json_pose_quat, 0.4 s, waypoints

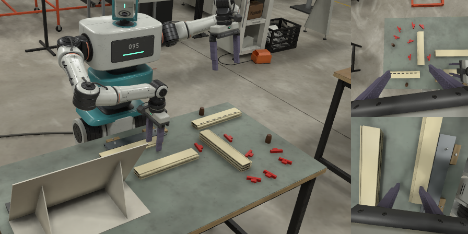R 352 -8 24, -1 -1 -100, -100 -1 1, 65. L 374 320 339, 24 3 -97, 14 -99 0, 128. Base. Camera 1542 -825 1006, -68 53 -50, 57 82 8
{"right": {"position": [0.352, -0.008, 0.024], "rotation": [0.006, 0.709, -0.705, -0.001], "gripper": 0.065}, "left": {"position": [0.374, 0.320, 0.339], "rotation": [0.009, -0.990, -0.069, -0.122], "gripper": 0.128}, "base": [0.000, 0.000, 0.000]}

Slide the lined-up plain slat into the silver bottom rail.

{"right": {"position": [0.349, 0.043, 0.022], "rotation": [0.001, 0.709, -0.706, -0.001]}, "left": {"position": [0.374, 0.320, 0.338], "rotation": [0.008, -0.990, -0.069, -0.122]}}
